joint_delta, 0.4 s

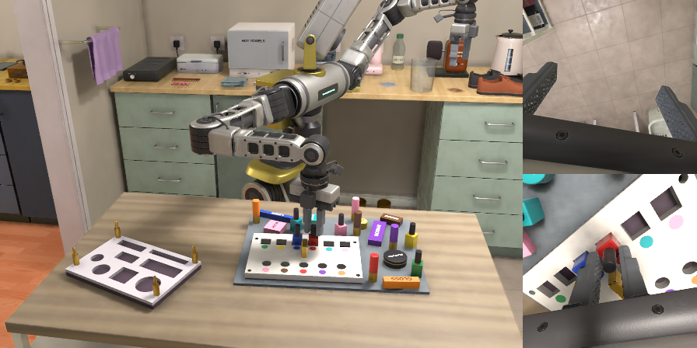R joints 108 89 -107 105 -90 91 -80, 357 -460 67, 0 0 -100, 99 11 0, 21. L joints -11 131 25 84 130 -102 12, 381 398 326, 0 0 -100, 0 100 0, 110. Torso joints 393. Base. Camera 964 -1427 738, -57 71 -42, 79 61 -2

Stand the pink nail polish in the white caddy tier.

R508499513499506520500507
